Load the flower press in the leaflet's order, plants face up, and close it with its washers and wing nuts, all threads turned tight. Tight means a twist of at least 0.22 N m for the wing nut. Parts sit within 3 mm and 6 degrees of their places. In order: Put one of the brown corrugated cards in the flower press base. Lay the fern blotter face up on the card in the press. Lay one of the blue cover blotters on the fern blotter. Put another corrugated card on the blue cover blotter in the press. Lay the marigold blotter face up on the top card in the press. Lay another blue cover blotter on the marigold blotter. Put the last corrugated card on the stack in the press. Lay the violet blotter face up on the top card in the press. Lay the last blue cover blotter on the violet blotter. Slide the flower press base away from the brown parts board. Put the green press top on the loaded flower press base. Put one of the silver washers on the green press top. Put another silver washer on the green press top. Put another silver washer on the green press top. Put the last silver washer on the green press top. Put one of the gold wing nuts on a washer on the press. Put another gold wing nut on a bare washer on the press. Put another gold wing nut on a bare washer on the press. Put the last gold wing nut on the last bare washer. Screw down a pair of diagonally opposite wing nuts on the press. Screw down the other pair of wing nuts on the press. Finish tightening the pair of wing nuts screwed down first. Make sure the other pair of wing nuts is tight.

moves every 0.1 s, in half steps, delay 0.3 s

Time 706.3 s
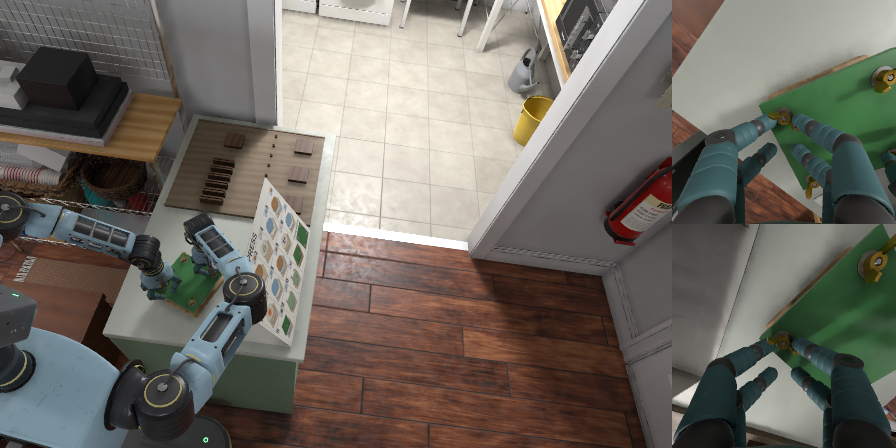C555 R430814418500600500407500463016t519484631i519516631m481515631r481485631e470735356 L399814397500600500576500565015t519516631i519484631m481484631r481516631e336716389

R504498499500524500500i500491497
R502498499500520500500
R501498498500516500500
R501498498500512500500 Lt499496500
R501500498500512500500
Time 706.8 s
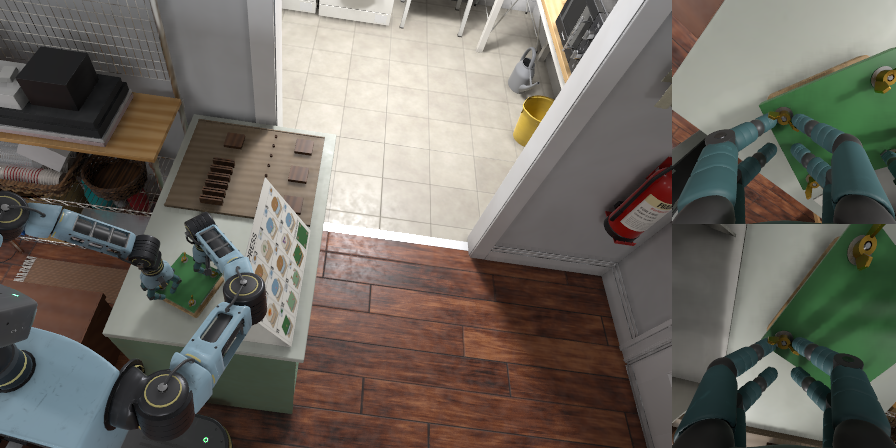C555 R431814418500600500402500479016t519484631i519516631m481515631r481485631e470735356 L399814397500600500576500565015t519516631i519485631m481484631r481516631e336716389

Rt501505498
R501498497502510499500
R501498497502510499500i500490496
R501498497500510500500
R501498497500510500500 Lt499496498
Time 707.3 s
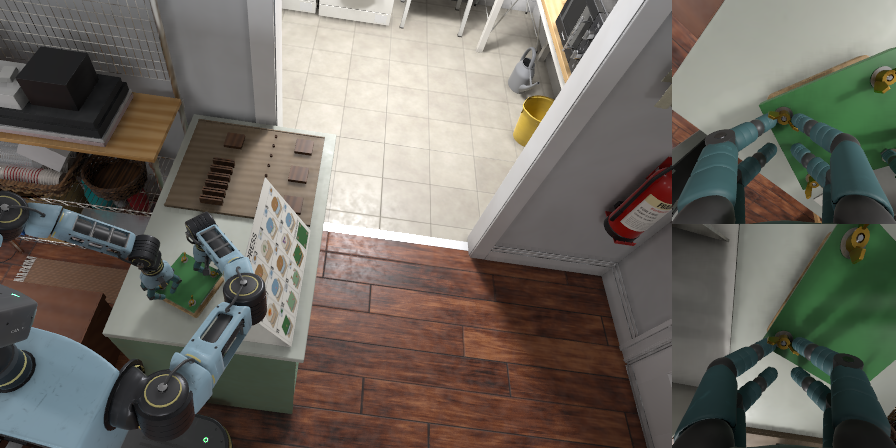C555 R431814418500600500401500486016t518484631i519516631m481515631r481485631e470735356 L399814397500600500576500565015t519516632i519484631m481484631r481516631e336716389

R501498498500510500500
R501498498500510500500t502505498
R501498498500512500500
R502498499500516500500
R502498499500520500500i500490496
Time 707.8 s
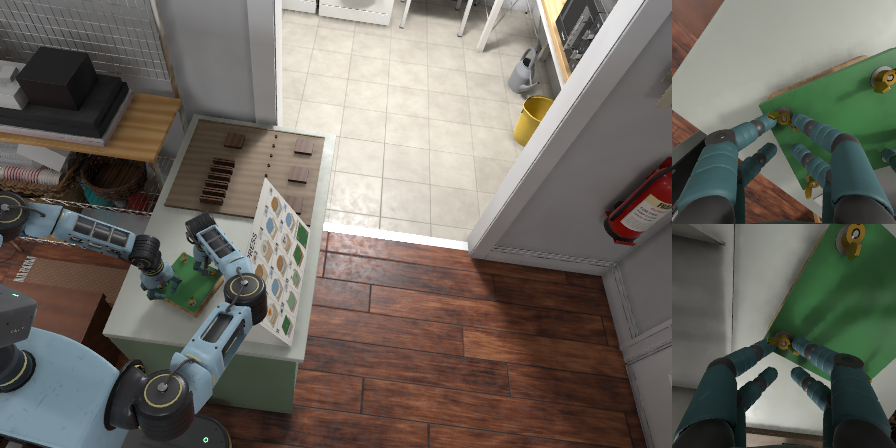C555 R432814418500600500400500491016t518484631i519516631m481515631r481485631e470735356 L399814397500600500576500565015t519515631i519484631m481484631r481516631e336716389

R502498499500522500500
R504498499500522500500i500489496
R502498499502518499500
Rt503506499
Ri500489497 Li500504498
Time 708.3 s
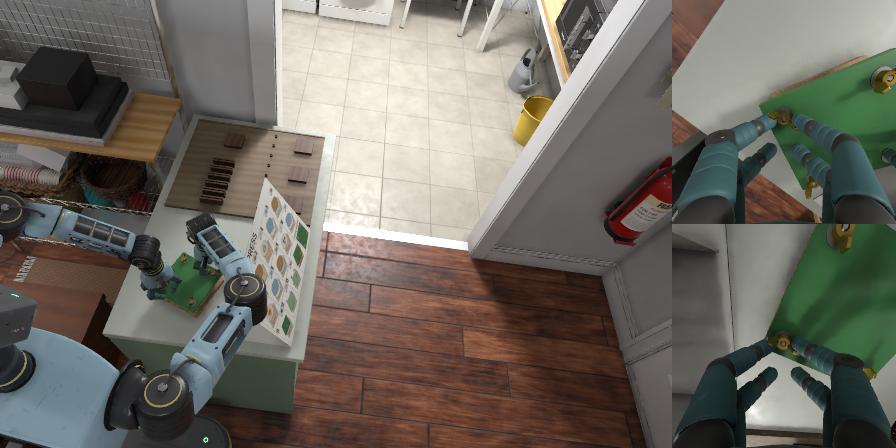C555 R432814418500600500400500501016t518484631i519516631m481515631r481485631e470735356 L399814397500600500576500565015t519516631i519484631m481484631r481516631e336716389

hold
R501498497500504500500t502506498
hold
Ri500489496
hold
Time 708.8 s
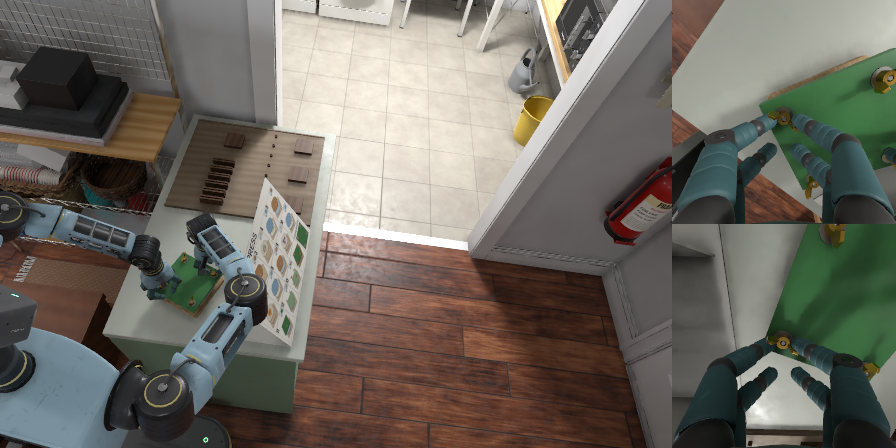C555 R432814418500600500400500506016t519484632i519516632m481515631r481485631e470735356 L399814397500600500576500565015t519516631i519485631m481484631r481516631e336716389

R499500498500504500500
R501500498500510500500t501506497 Li500504499
R503498497500516500500
R503498497500522500500
R503498497500524500500
R503498497500524500500t502507498i500489495
R505498496500524500500
R505498496500524500500
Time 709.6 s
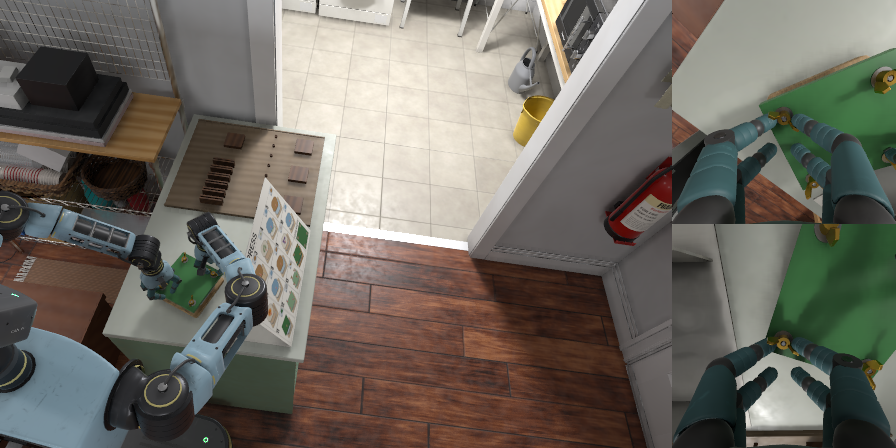C555 R433814418500600500401500512016t518484631i519516631m481515631r481485631e470735356 L399814398500600500576500565015t519516631i519484631m481484631r481516631e336716389

R503498497502526499500
R503498497502526499500
R503498497500526500500i500488496
R503498497500524500500
R503498497500526500500
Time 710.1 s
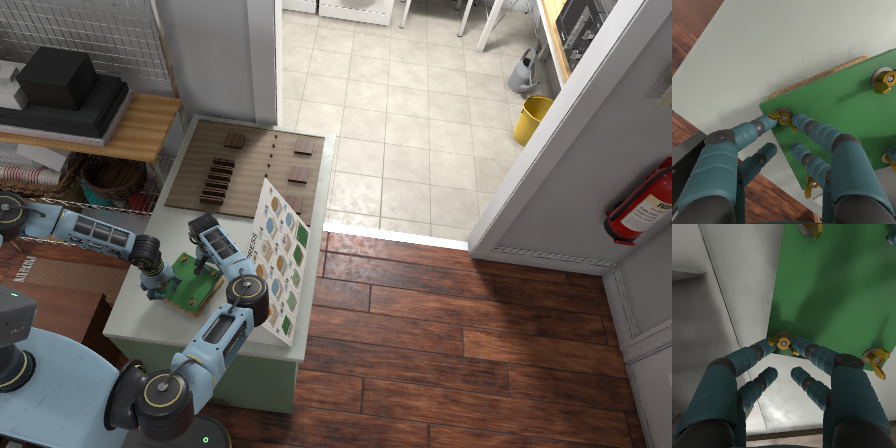C555 R433814418500600500403500526016t518484631i519516631m481515631r481485631e471735355 L399814398500600500576500565015t519516631i519485631m481484631r481516631e336716389

R503498497500526500500i500487496 Li500503500
R503498497500526500500
R503498497500526500500
R503498497500524500500
R503498497500522500500i500487495 Li500503499
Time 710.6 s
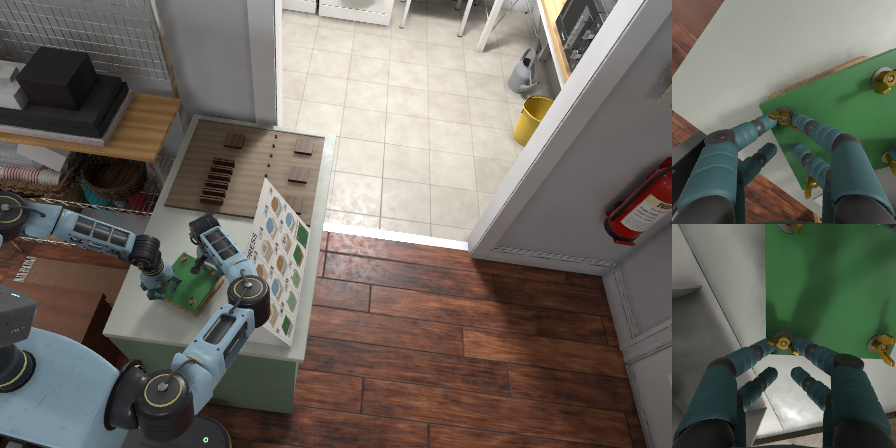C555 R434814418500600500409500541016t518484631i519516631m481515631r481485631e472735355 L399814398500600500576500565015t519516631i519485631m481484631r481516631e336716389

R503498497500518500500
R501498498500514500500
R501498498500512500500
R501498498500512500500
R501498498500512500500t503508498
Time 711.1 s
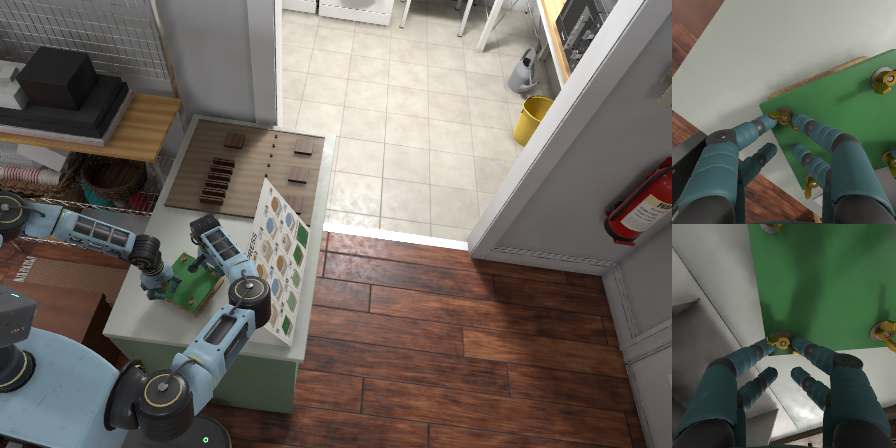C555 R435814417500600500415500552016t518484631i519516631m481515631r481485631e472736355 L399814398500600500576500565015t519516631i519485631m481484631r481516631e336716389

R501498498500510500500
R501498498500510500500t503508497 Li500503498
R501500498500512500500
R501500498500512500500
R501498498500512500500
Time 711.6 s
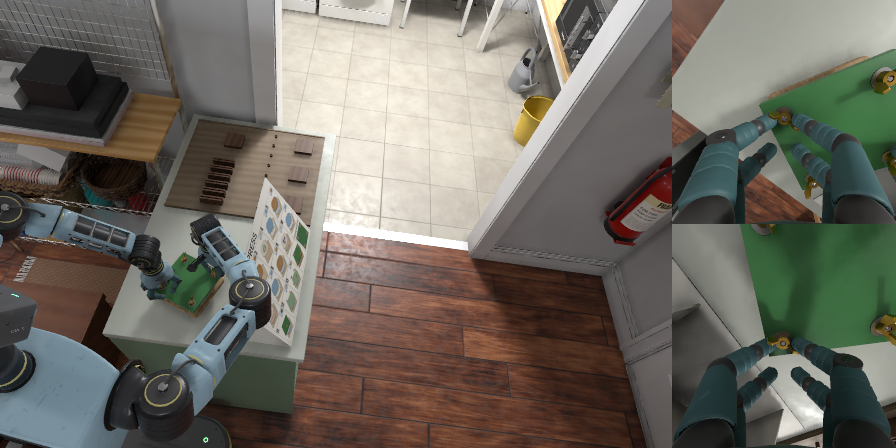C555 R435814417500600500418500557016t518484632i519516631m481515631r481485631e472736354 L399814398500600500576500565015t519516631i519485631m481484631r481516631e336716389

R501498498500512500500
Rt503509497
R501498498502510499500
R501498496502510499500
R501498496500510500500t502509497 Li500502499
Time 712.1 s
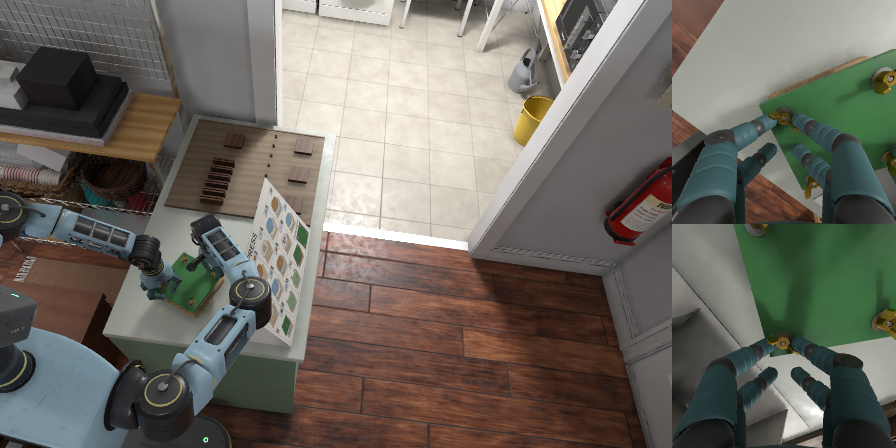C555 R435814417500600500421500561016t519484631i519516631m481515631r481485631e473736354 L399814398500600500576500565015t519516631i519485631m481484631r481516631e336716389

R501498498500510500500
R499498498500510500500i500486494 Li500502500
R499498498
hold
R499498498500506500500
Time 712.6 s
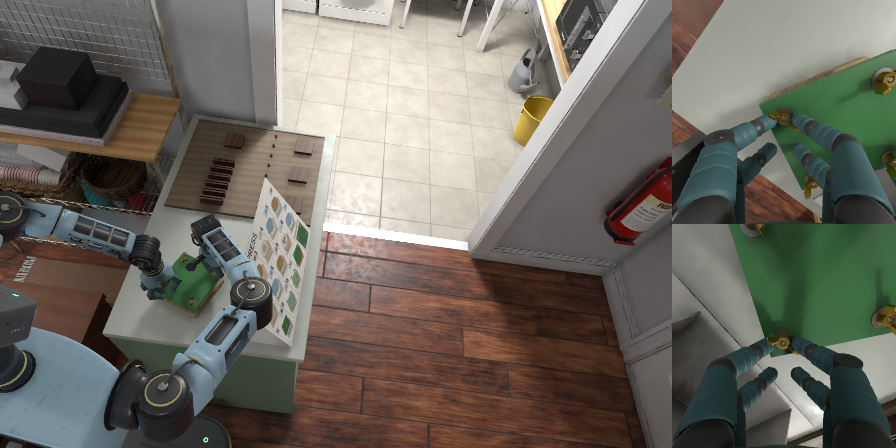C555 R435814417500600500423500564016t519484631i519516631m481515631r481485631e473736354 L399814398500600500576500565015t519516631i519484631m481484631r481516631e336716389

hold
hold
Rt502510496
R499498498500498500500t502507497i500490495m500503500r500497500 L499500498500496500500t499499498i500499499m500497500r500503500
R496498501500472500500t502506497 L503498501500468500500t499500498
R490498503500438500500i500491495r500497500 L506498505500436500500i500498500e512500498
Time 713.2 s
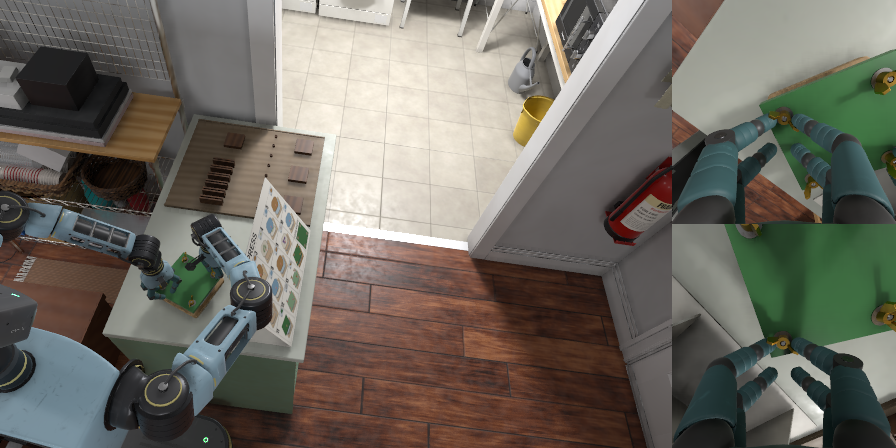C555 R435814417500600500425500566016t519484631i519516631m481515631r481485631e473736354 L399814398500600500576500565015t519516631i519484631m481484631r481516631e336716389

R484494503500402500500t502505497 L508496512500400500500t499500500i500498500
R480488502500378500500t501504498i500492497 L507490517500374500500t500501500
R477472499500362500500t501502499i500495498 L504474520500360500500t501502501
R475458495502356499500t501500500i500498500 L502458520500362500500t501499501i500502500m500503500r500497500
R479452492502352499500t499497501i500505502 L496454514500398500500t501495499i500510497m500511496r500489496
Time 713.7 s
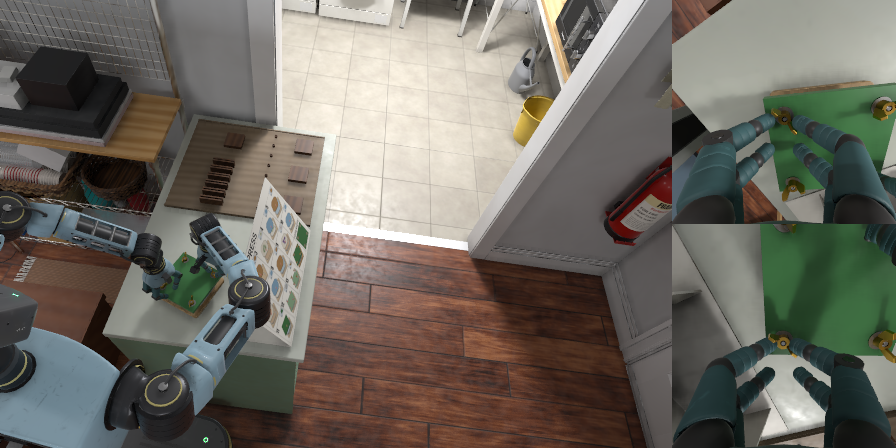C555 R434814418500600500406500535010t520486629i519512628m481518631r481482631e472736355 L400814399500600500548500588017t517516630i519483631m481482631r481518631e337716389

R483458486500350500500t498496502i500506503m500499500r500501500 L492460502500448500500t500498501i500502501m500503500r500498500
R489470485500350500500t498501500i500498500m500491497r500509497e506478505 L493472492500520500500t500492497i500513495m500514495r500486495
R492484481500350500500t499499501i500503502m500497500r500503500e507482502 L497484482500578500500t500502501i500498501m500498501r500502501
R496492480500350500500t499506498i500491497m500488496r500512496 L501492483500598500500i500496501m500496501r500504501
R497498478500350500500t500498501i500503501m500502501r500499501 L504496486500590500500t500504502r500507503
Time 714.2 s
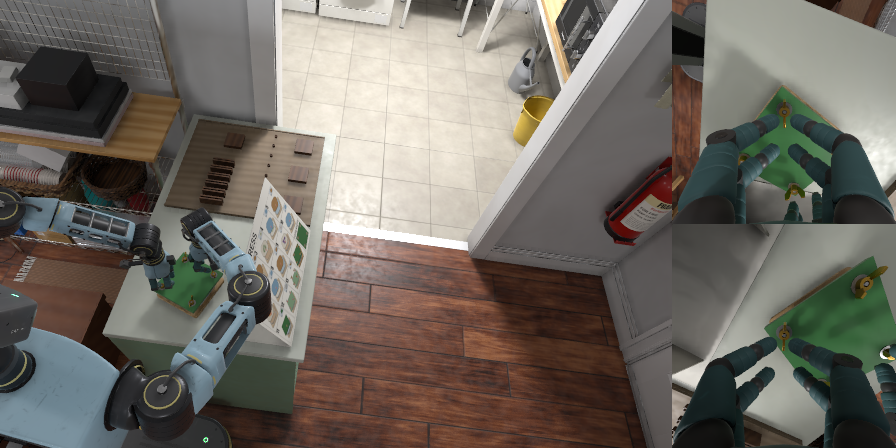C555 R430807417500600500419500441012t520485630i519513629m481518631r481482631e472732356 L400807402500600500481500598011t519514630i519487630m481488630r481513630e336712389

R501498477500350500500t500498501i500504501r500497501 L505498490500560500500
R503500476500348500500 Lm500498501r500502501
R505500475500348500500
R506498477500350500500i500502501
R506498479500354500500
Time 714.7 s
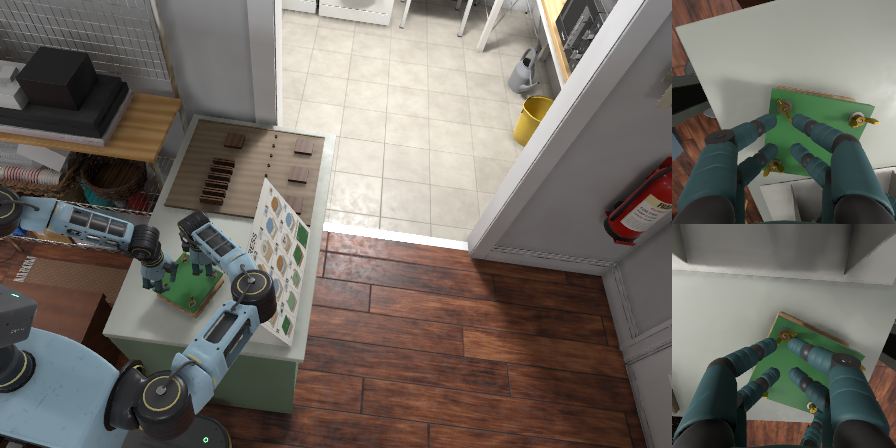C555 R429806413500600500508500400012t519485630i519513630m481514630r481486630e475729355 L400805399500600500532500595014t518515631i519485631m481485630r481515631e335711389

R507498481500362500500
R505498484500386500500
R507498488500414500500
R504498493500448500500
hold
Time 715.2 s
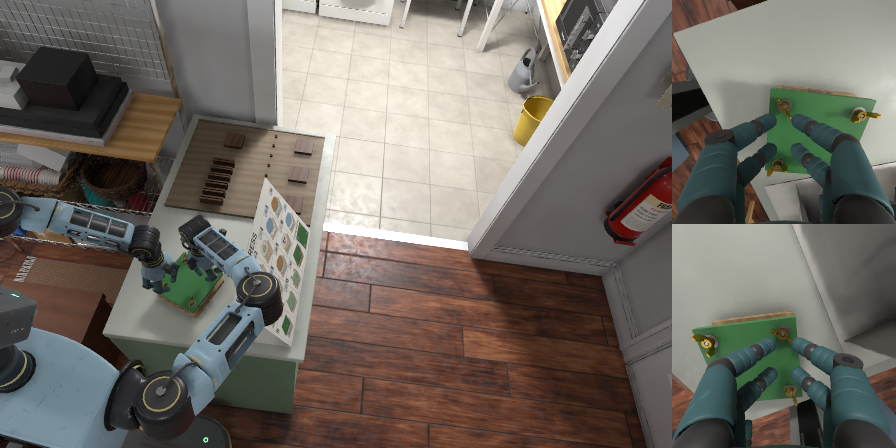C555 R430806410499600500583500445015t519485631i519516631m481515631r481485631e478728354 L401805399500600500536500593015t518515631i519485631m481484631r481515631e335711389

hold
R499498498500496500500
hold
hold
hold
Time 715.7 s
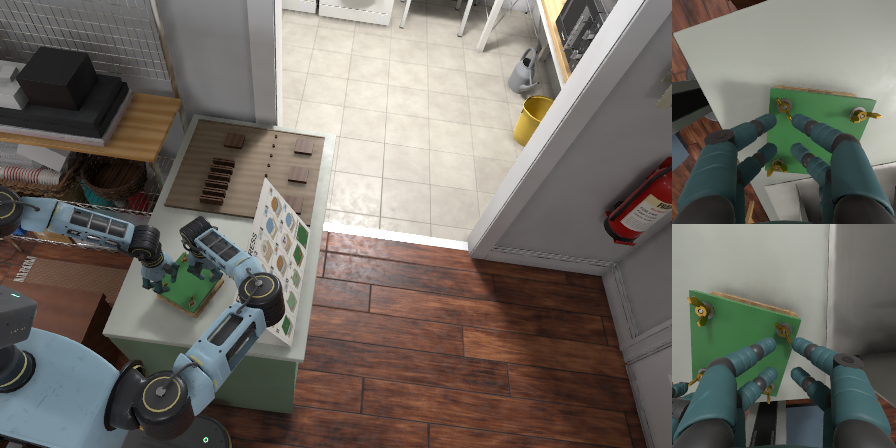C555 R431805408499600500598500481015t519485631i519516631m481515631r481485631e479727353 L401805399500600500535500594015t519515631i519485631m481484631r481515631e335711389

R499510498500502500500 L497508499500502500500
R499518498 L497516499
R499522498500490500500 L497520499
R501518497502478499500 L499518498500498500500
R501518497502478499500 L499516498
R501518496 L499518498e510508499
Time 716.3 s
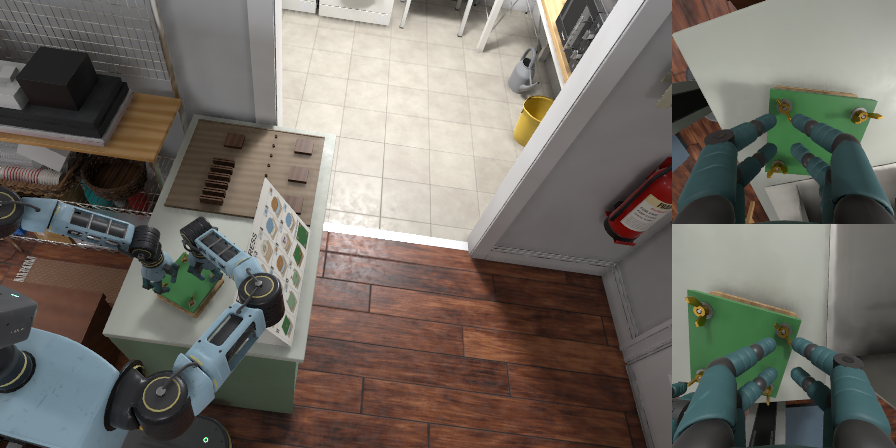C555 R432806408499600500598500481015t519485631i519516631m481515631r481485631e479728353 L400806399500600500536500593015t518515631i519485631m481484631r481515631e336712389

R501522496500492500500 L499522498
R499524498500502500500 L498526499502504499500
R496522499500526500500 L496522495502526499500
R492516500500552500500 L495516491500554500500
R488510502500574500500 L492508488500574500500
